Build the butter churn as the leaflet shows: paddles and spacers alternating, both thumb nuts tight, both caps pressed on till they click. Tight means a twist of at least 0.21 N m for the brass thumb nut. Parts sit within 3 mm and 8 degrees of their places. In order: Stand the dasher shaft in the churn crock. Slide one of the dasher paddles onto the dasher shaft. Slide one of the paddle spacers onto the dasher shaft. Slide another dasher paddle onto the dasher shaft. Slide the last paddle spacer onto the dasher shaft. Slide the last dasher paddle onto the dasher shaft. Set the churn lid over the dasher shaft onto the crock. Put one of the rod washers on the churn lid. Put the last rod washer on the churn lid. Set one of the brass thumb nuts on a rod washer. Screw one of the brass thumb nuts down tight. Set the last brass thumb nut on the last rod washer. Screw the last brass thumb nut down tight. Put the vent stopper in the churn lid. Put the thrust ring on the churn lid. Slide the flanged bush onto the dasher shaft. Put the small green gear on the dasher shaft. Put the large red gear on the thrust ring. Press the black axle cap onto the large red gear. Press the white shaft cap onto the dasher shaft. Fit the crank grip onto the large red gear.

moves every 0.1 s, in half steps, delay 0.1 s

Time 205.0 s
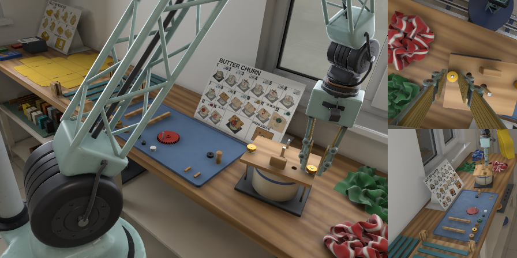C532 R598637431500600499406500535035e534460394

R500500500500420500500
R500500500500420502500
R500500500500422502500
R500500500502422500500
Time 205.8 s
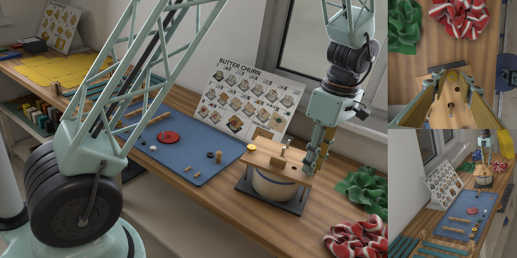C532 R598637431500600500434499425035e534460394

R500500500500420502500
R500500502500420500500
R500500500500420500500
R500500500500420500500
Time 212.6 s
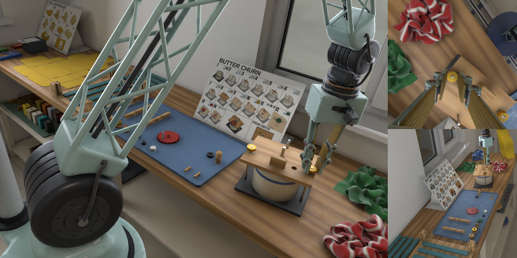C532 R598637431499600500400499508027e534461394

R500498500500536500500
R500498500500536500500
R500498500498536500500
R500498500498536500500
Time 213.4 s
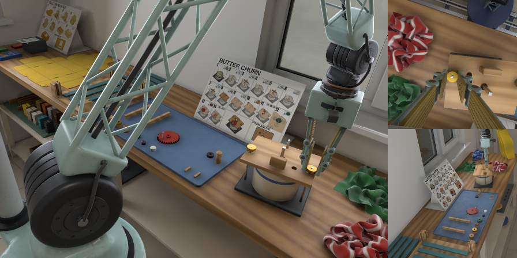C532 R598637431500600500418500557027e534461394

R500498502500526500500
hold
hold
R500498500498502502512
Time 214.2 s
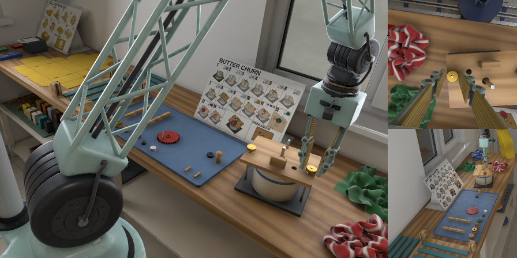C532 R598637431499600499425500566040e534461394

hold
hold
R500478500
R498456500500498500500
R488446505500486500500
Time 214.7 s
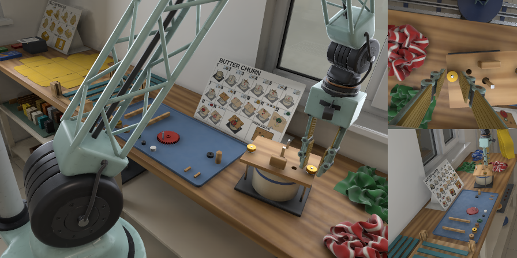C532 R598634431500600500425500566040e531458392

R479454512500474500500
R472466517500466500500
R468474517500464502500
R468484519498462502500
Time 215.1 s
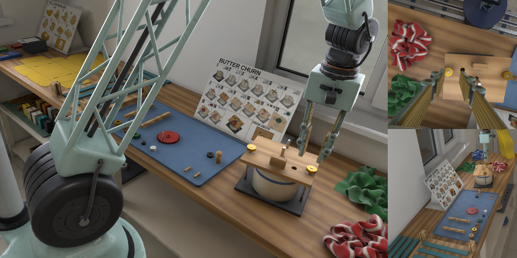C532 R593624433501600500413501549040e523454391

R470488519498462502500
R470492519500462502500
R472494517502464502500
R470494517502464502500
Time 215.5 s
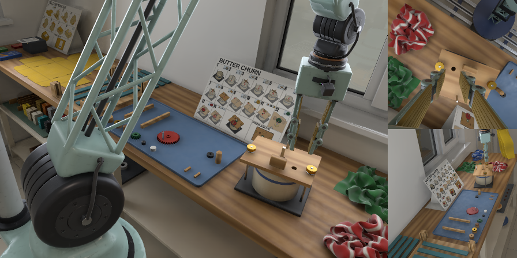C532 R586622438500600499403500522040e518452392

R470496517500462502500
R472498517500462502500
R472496517500464502500
R471494515500464502500
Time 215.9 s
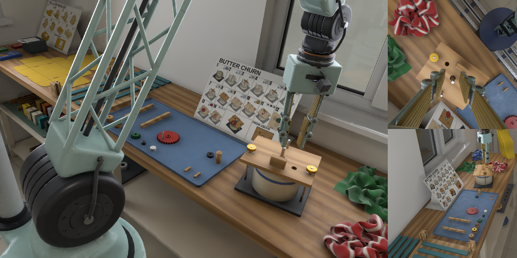C532 R580621441500600499400500494040e514451393

R470496517500464500500
R472498517502464500500
R470496517502462502500
R470496517500462502500
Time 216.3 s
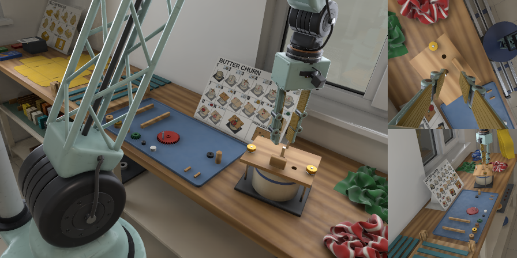C532 R573620445501600500406501467040e510449394

R470498517500464502500
R468498519500464502500
R466500520500462502500
R462504522500462502500
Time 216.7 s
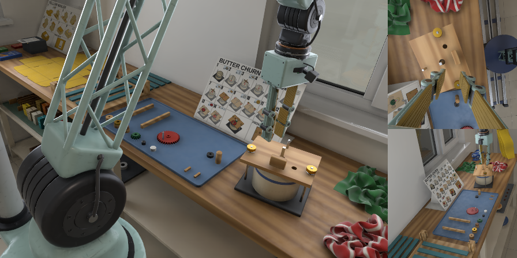C532 R567620449501600499419500442040e506448396

R462508522500464502500
R464518524502472502500
R466526522502482502500
R475530513500492502500
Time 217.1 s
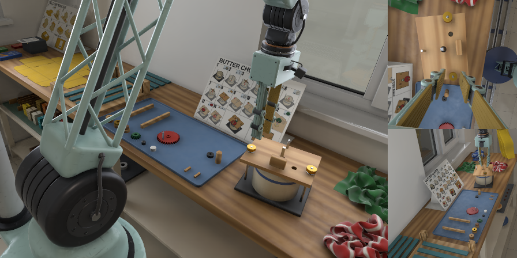C532 R558623453501600499435500424040e504449399

R488526505
R498514500502500502500
R500504500
hold
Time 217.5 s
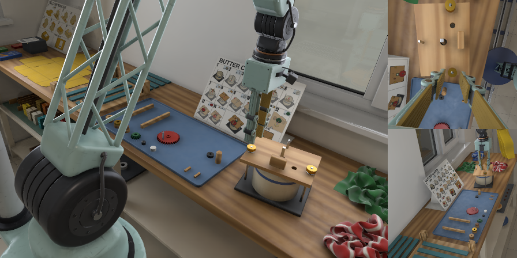C532 R556627455500600499437500422040e506450402

hold
hold
hold
R500516500
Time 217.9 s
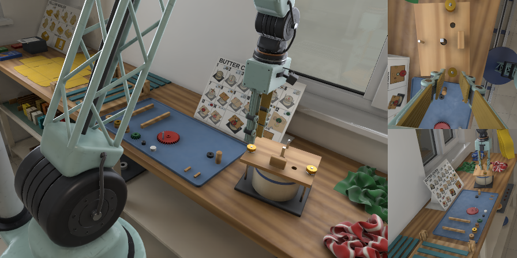C532 R556627455500600500437500423040e506450401

R500532498
R500538500
R498530498
R498522500
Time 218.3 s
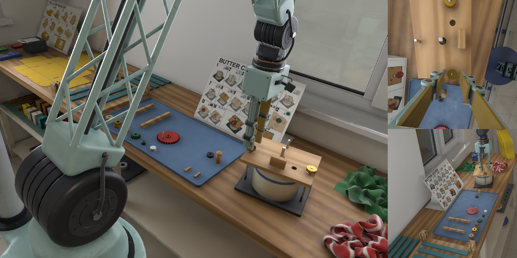C532 R556634454500600500437500423040e509453405

R500518500
R500514500
R500512500
R500506500
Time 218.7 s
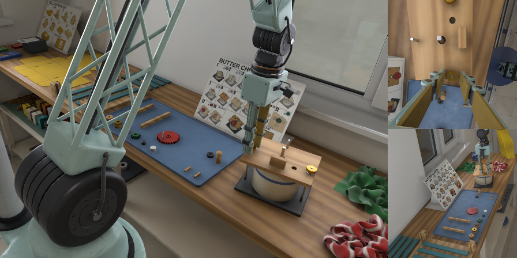C532 R556637454500600500437500423040e511454407

R500502500
R500500500500502500481
hold
hold
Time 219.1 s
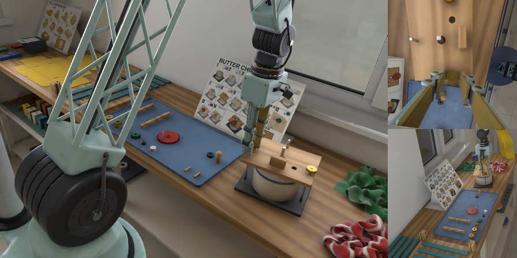C532 R556638454500600500436500423028e511454407

hold
hold
R500500500500500500492
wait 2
R500500500500514500500
R500500500500530500500
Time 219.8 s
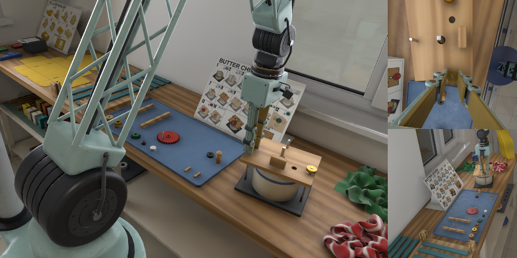C532 R556638455500600500433500425027e511455407

R500500500500540500500
R500500500500542500500
R500500500500540500500
R500500500500540500500
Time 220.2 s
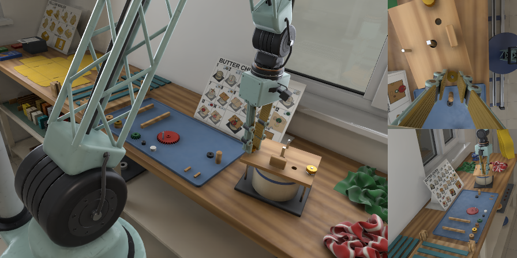C532 R556638455500600500416500446027e511455407

R500500500500542500500
R500500500500540500500
R500500498500526500500
hold
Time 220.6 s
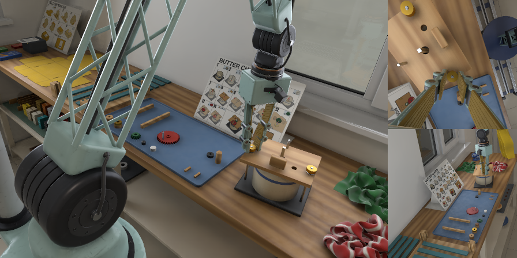C532 R556638455500600500405500469029e511454407

hold
R500500500498502500511
hold
hold
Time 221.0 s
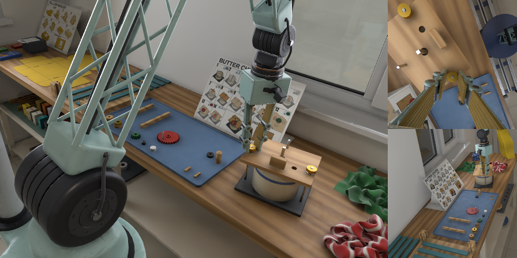C532 R556638455500600500405500470040e511455407

hold
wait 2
R498476500
R492454505
R464450522500498500500
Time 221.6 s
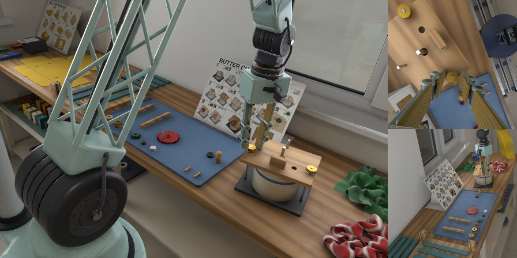C532 R556634455500600500405499470040e508452405

R434466541500496500496
R413488553500494500500
R405504556500492500500
R406518560500490502500
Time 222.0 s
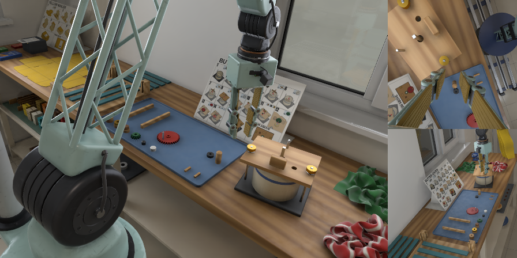C532 R541628463501600500406501467036e497450408

R404522560500490504500
R403522558502490504500
R403522558502490504500
R403520556502490504500
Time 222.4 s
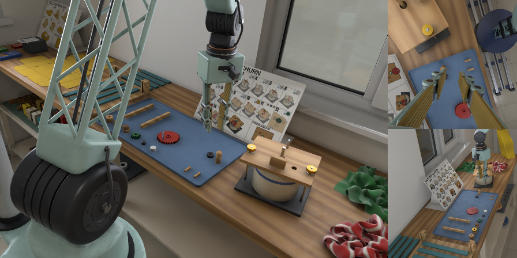C532 R521633476502600499408501460036e488452418

R403522558503488506500
R403522558503488506500
R405520558502490504500
R403520558502490504500
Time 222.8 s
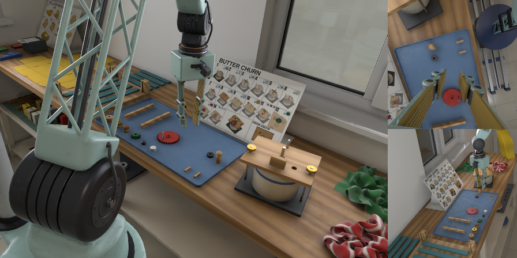C532 R500637488502600499412501453036e477455427

R403522558503488506500
R403522558503488506500
R405522558502490504500
R403522558502490504500
